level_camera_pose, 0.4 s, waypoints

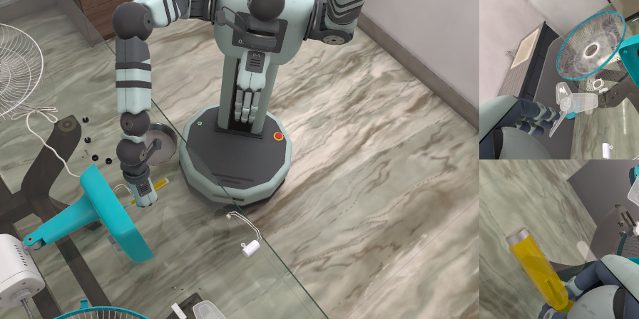R -153 1081 500, -29 93 23, 54 36 -76, 0, tips 13 33 103, 15 40 103, 5 39 52, -9 36 47. L 83 710 568, 0 100 0, 13 0 99, 81, tips 13 10 103, 18 -89 104, 3 -89 105, -11 -90 102. Camera 1133, 9 86 51, 99 -11 0
R462770375471593523554536424000t500500500i500500500m500500500r500500500 L521677392500600500513500599081t500500500i500500500m500500500r500500500

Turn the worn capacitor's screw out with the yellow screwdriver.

R462770374489599499555505417000t504527486i505479487m500498501 L521678392500600500513500599081
